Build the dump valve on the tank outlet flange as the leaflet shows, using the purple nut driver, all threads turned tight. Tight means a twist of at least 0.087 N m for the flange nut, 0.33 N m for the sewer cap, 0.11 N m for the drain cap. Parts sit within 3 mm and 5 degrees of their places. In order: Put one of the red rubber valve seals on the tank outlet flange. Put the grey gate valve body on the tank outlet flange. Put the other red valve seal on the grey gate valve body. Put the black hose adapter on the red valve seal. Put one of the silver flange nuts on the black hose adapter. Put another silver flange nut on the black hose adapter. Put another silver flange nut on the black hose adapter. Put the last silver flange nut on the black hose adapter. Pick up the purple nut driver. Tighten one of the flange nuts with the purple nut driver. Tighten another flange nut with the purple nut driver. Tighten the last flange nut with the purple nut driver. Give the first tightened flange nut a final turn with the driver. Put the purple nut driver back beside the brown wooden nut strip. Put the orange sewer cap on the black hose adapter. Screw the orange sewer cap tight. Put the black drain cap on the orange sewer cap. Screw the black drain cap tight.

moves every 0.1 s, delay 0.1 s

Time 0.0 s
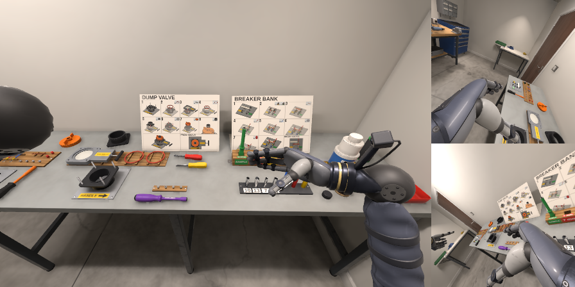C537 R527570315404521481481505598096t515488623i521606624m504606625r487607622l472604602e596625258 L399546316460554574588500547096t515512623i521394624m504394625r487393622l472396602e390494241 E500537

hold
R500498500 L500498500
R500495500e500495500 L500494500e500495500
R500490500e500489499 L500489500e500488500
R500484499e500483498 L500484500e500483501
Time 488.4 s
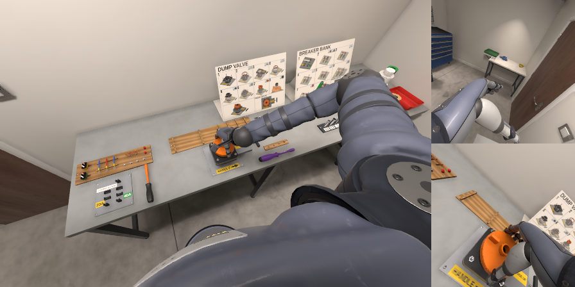C557 R509662350500600500463501593095t516490624i521600626m504600625r487595622l472593608e587567330 L374538276435554554564500577096t515512623i521394624m504394625r487393622l472396602e395487203 E478557

R500502501500520500500
hold
hold
R501500500500500500500
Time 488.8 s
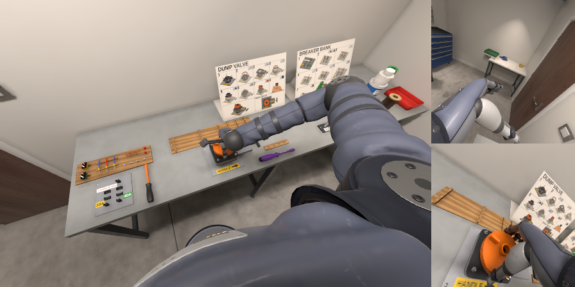C557 R510662350500600500489501599095t516490624i521600626m504600625r487595622l472593608e582572331 L374539276435554554564500577096t515512623i521394624m504394625r487393622l472396602e395487203 E478557

hold
Rt499531504m501486501r500496500
hold
hold
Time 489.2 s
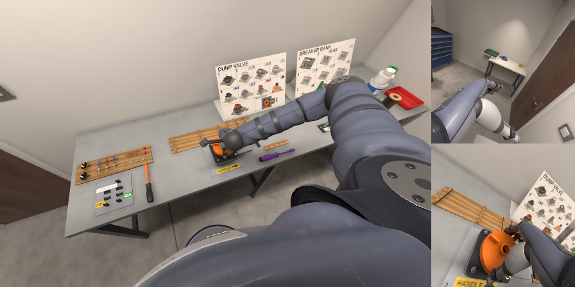C557 R510662350500600499489501599094t516490624i521600626m504600625r487595622l472593608e582572331 L374538276435554554564500577096t515512623i521394624m504394625r487393622l472396602e395487202 E478557

hold
R500500500
hold
Rt498531504i498484502r501496501
Rt498520504i499490502m501491501r500497500
Rt500505501i500498500m500498500r500499500l500501500
Rt500499500i500501500m500501500r500501500
Rt500499500i500502500m500502500r500503500l500502499
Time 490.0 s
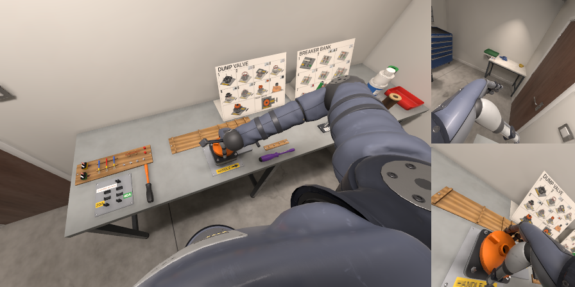C557 R510661350500600499489501599096t516489623i521600626m504600626r487595622l472594608e582572331 L374538276435554554564500577096t515512623i521394624m504394625r487393622l472396602e395487202 E478557

Rt500498499i500502500m500503500r500504500l500503499
Rt500496498i500504498m500506499r500507500l500506497
Rt499492496i500507496m500510497r500515497l500514492
Rt499495497i499507496m500508497
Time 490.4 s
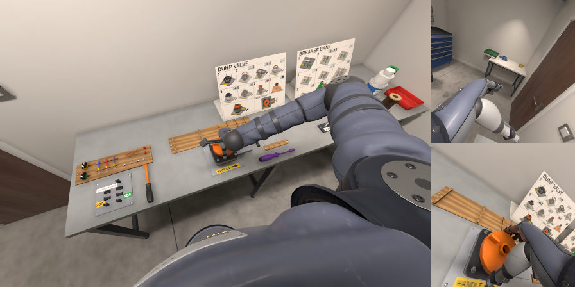C557 R510662350500600499489501599096t516486622i521604625m504604625r487600622l472597606e582572331 L374538276435554554564500577096t515512623i521394624m504394625r487393622l472396602e395487202 E478557

Ri499508495r500508497
Ri500508496
Rt499501500i501503497
Ri501501499
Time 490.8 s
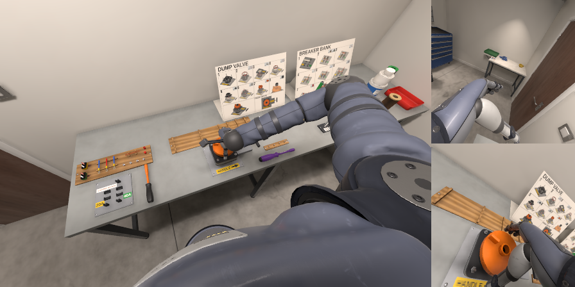C557 R510662350500600499489501599096t515481619i521611621m504612622r487613618l472609599e582572331 L374538276435554554564500577096t515512623i521394624m504394625r487393622l472396602e395487202 E478557

Rt501500500i500499500
Rt500499500
R500500500500494500500
R500501500501475500500
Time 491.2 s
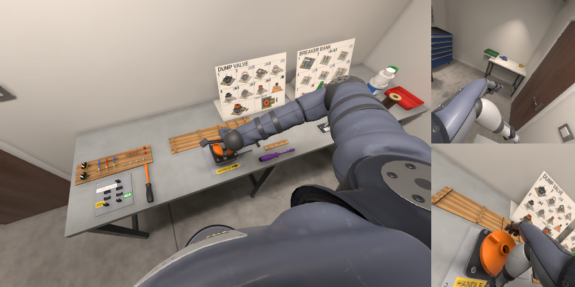C557 R510662350500600499489501599096t515482620i521612620m504612622r487613618l472609599e582572331 L374538276435554554564500577096t515512623i521394624m504394625r487393622l472396602e395487202 E478557

R500501499501457500500e522480495
R501501498500450500500
R501500499500449500500
R501500499500448501500
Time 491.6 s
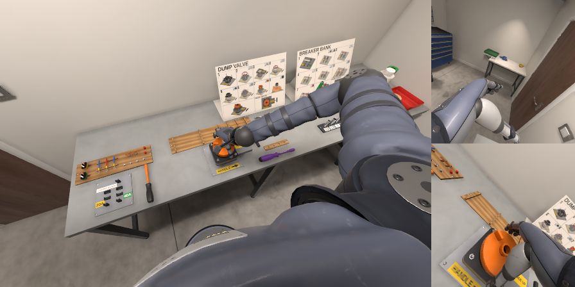C557 R509662350501600500441500581096t515481620i521612620m504612622r487613618l472609599e589565330 L374538276435554554564500577096t515512623i521394624m504394625r487393622l472396602e395487202 E478557

R500499499499453501500
R500498500499469501500
R500499501500482500500
R501500499500488500500
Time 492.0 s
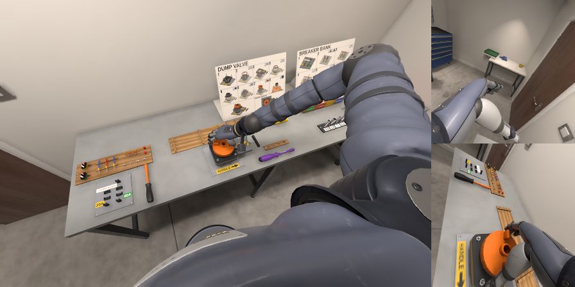C557 R510662349500600500405500530096t515481620i521612620m504612622r487613618l472609599e584554333 L374538276435554554564500577096t515512623i521394624m504394625r487393622l472396602e395487202 E478557

R501500500500490500500
R500500500500490500500e492496503 Le500500500
R500499501500489500500
R501500499499488499500e498501501 Le500500500
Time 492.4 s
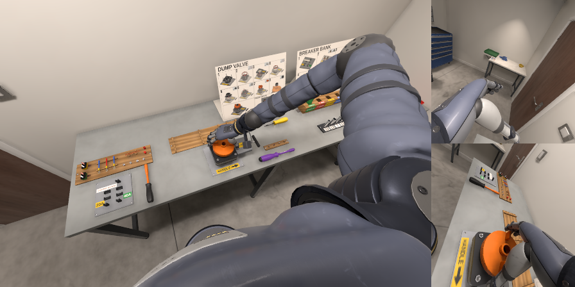C557 R510662349499600501401499514096t515481620i521612620m504612622r487613618l472609599e580551335 L374538276435554554564500577096t515512623i521394624m504394625r487393622l472396602e394487202 E478557

R501500500500489500500
R501501499500488500500
R500499500500474500500
R500499499500458500500e492517502
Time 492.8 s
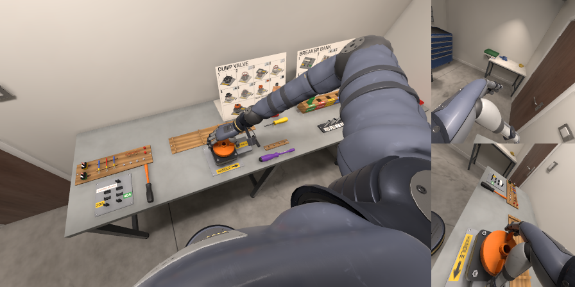C557 R510662349500600500400500496096t515481620i521612620m504612622r487613618l472609599e580552335 L374538276435554554564500577096t515512623i521394624m504394625r487393622l472396602e395487202 E478557

R500500500500451500500e492528501
R503502501500452499500e487528501
R502500501500468500500
hold
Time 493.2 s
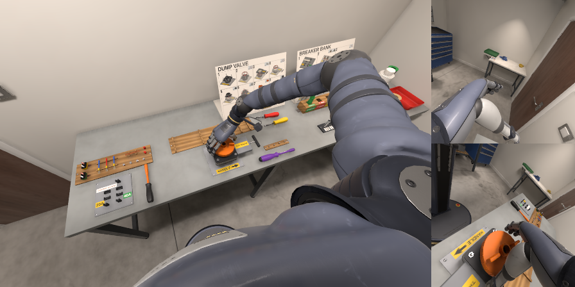C557 R510662349500600501423500436096t515481620i521612620m504612622r487613618l472609599e575561336 L374538276435554554564500577096t515512623i521394624m504394625r487393622l472396602e395487202 E478557

R500499499500498500500
R500499499
Rt500504502i500499501m500496502r500497502l500494504
Rt500506503i500497502m500494503r500495503l500492505
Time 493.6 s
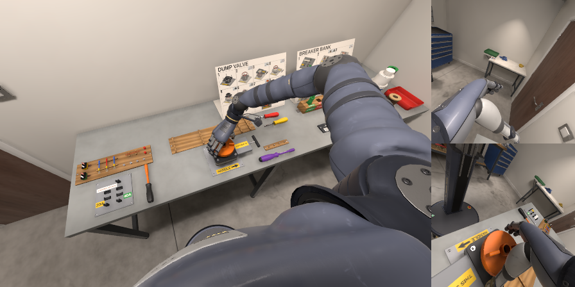C557 R511662349500600500431500427096t515481620i521612620m504612622r487613618l472609599e574562336 L374539276435554554564500577096t515512623i521394624m504394625r487393622l472396602e395487203 E478557

Ri500497502m500494502r500495503
Rt500504502i500496503m500495501r500494502
Rt500504501i500496502m500495500r500494501
Rt500504501i500495502m500494500r500495500
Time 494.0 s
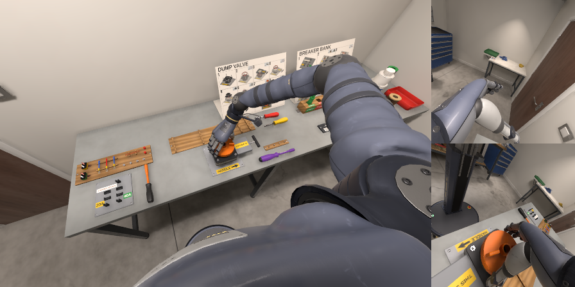C557 R511662349500600500431500428096t515487623i521609623m504605625r487607622l472602604e574562336 L374539276435554554564500577096t515512623i521394624m504394625r487393622l472396602e395487202 E478557

Rt500506501m500494500r500496500l500504498
Rt500502501i500498501m500499500r500496500
Rt501503501i500502499m500499500
Rt501514504i500497501m500496501l499500500
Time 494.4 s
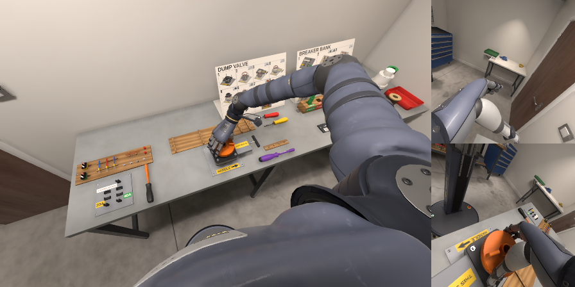C557 R511662349500600500431500428096t515488623i521605624m504602625r487600622l472605602e574562336 L374539276435554554564500577096t515512623i521394624m504394625r487393622l472396602e395487202 E478557

Rt500525505i500490503m500492501l500499501
Rt500535504i500485504m500489501
Ri500485503
Rt500534503m500489500r500499500l500498501
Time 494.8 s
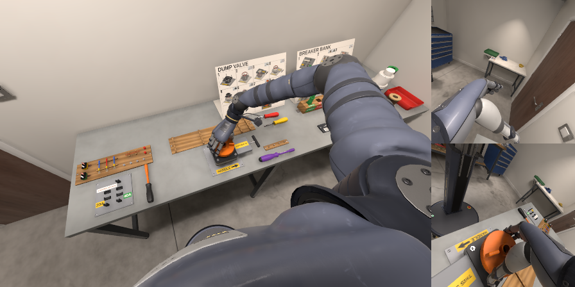C557 R511662349500600500431500428096t515491624i521604625m504601625r487599622l472604603e574562336 L374539276435554554564500577096t515512623i521394624m504394625r487393622l472396602e395487202 E478557

Ri500485503m501488500l500498501
Rm501487500l500498501
Rl500498501
R499501499499502500500l499498501
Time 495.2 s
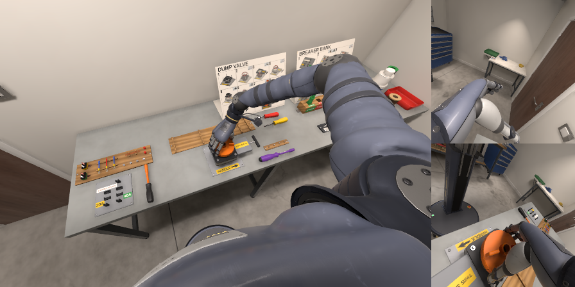C557 R511662349500600501431501428095t515493624i521603625m504601625r487598622l473599605e574562336 L374539276435554554564500577096t515512623i521394624m504394625r487393622l472396602e395487202 E478557

R499502499499521500500
R498502499500542500500i499486503l499501499
R498502499500553501500e532493489
R498502499500554501500
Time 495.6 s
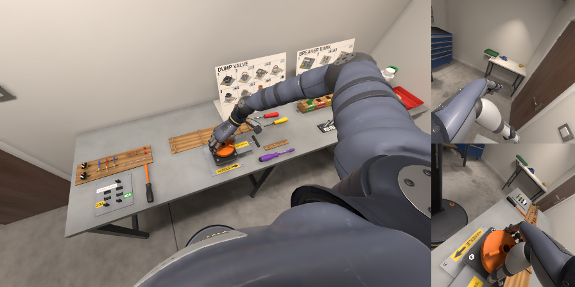C557 R510662349501600501408501460095t514492624i522603625m505601625r487598622l472595607e579560335 L374539276435554554564500577096t515512623i521394624m504394625r487393622l472396602e394487203 E478557

R498502500500542501500
R497501500500525501500t503532502r500496500
R497501501500516501500
R497501501500514501500
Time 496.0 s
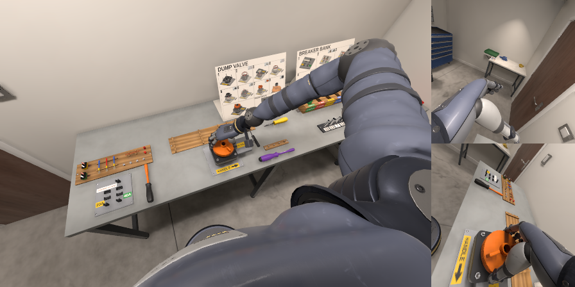C557 R510662349500600500400500509095t513492624i521603625m505602625r487598622l473595607e582553334 L374538276435554554564500577096t515512623i521394624m504394625r487393622l472396602e394487203 E478557

R498501501500514501500m499488501r501501500e494495503
R499501501500513500500e499500501
R499501501500513500500e505504498
R499501501500513500500t502533503i499487503r500497500
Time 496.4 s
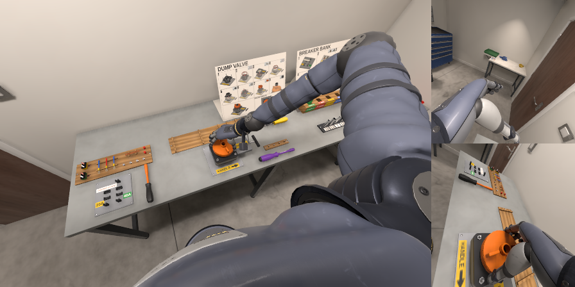C557 R510662349500600500405500531094t515492624i521602625m504601625r488598622l473595607e580550335 L374538276435554554564500577096t515512623i521394624m504394625r487393622l472396602e394487203 E478557

R499501501500512500500e505505498
R499501501500510500500
R499501501500507500500m500488500r500501500
R499501501500505500500
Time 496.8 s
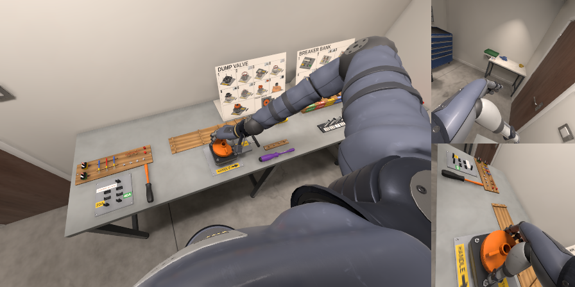C557 R510662349500600500411500545095t515492624i521603625m504601625r487597621l472595607e582552334 L374538276435554554564500577096t515512623i521394624m504394625r487393622l472396602e394487203 E478557

R499501501501505500500e504507498
R499501501501505500500t501532503r501497501
R499501501500506500500
R499501502500509500500e505510497
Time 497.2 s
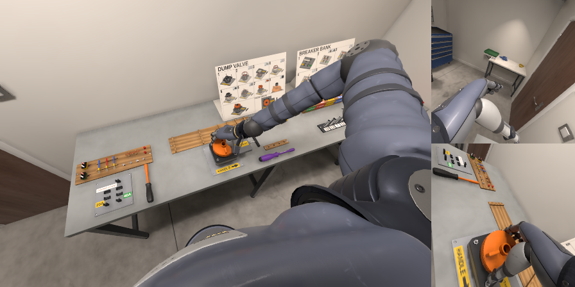C557 R510662349500600500414500551095t515492624i521603625m504601625r487597622l472595607e583553334 L374538276435554554564500577096t515512623i521394624m504394625r487393622l472396602e395487202 E478557

R499501501500513500500
R499501501500514500500e508516495
R499502501500514500500
R500501502500515500500e508517494
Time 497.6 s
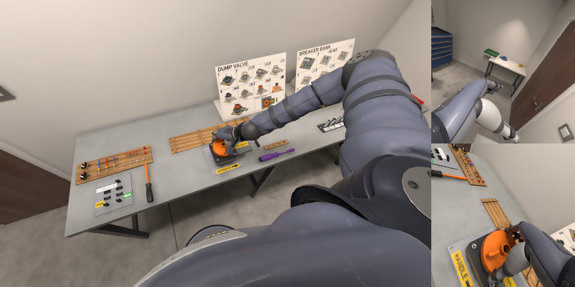C557 R510662349500600500425500566095t515492624i521603625m504601625r488597622l472595607e585557333 L374538276435554554564500577096t515512623i521394624m504394625r487393622l472396602e395487203 E478557

R499501502500515500500e508520493
R499501502500514500500
R500501502500514500500
R500501502500515500500
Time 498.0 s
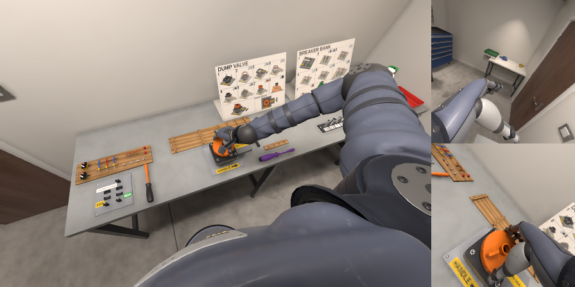C557 R509662350500600500440500580095t515492624i521603625m504600625r488597622l472595607e588564330 L374538276435554554564500577096t515512623i521394624m504394625r487393622l472396602e394487203 E478557

R500501502501515500500
R500501502501514500500
R500501502500514500500
R500501502500515500500
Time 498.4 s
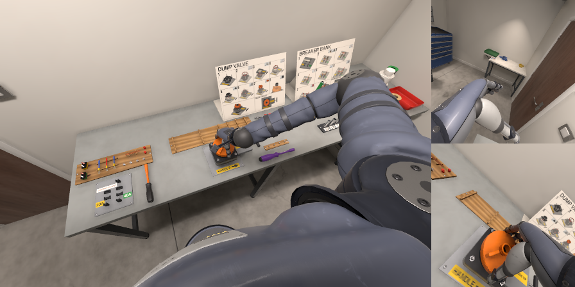C557 R510662350500600500458500591095t515492624i521603625m504600625r488597622l472595607e587567330 L374538276435554554564500577096t515512623i521394624m504394625r487393622l472396602e395487203 E478557

R500501502500515500500
R500501502500515500500
R500501502500515500500
R501501502500515500500
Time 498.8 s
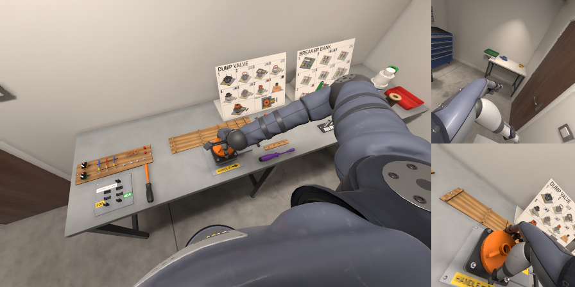C557 R510662350500600500475500597095t514492624i521602625m504601625r488597622l472595607e584571331 L374538276435554554564500577096t515512623i521394624m504394625r487393622l472396602e395487202 E478557

R501501502500515500500e489505503
R501501502500515500500t505531503r499498500l500503499
R501501502500514499500
R502501502500511499500
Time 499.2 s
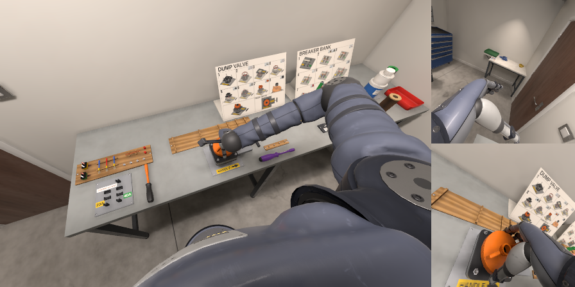C557 R509662350500600500497500600094t511492624i522602625m505601625r487597622l472597606e581573332 L374538276435554554564500577096t515512623i521394624m504394625r487393622l472396602e395487203 E478557

R502501502500508500500t508531504r500497500l500499500
R502501502500507500500
R502501502500507500500t509531504i497487503r500499500l500502499
R501501502500507500500t510532504r500501500l500502500
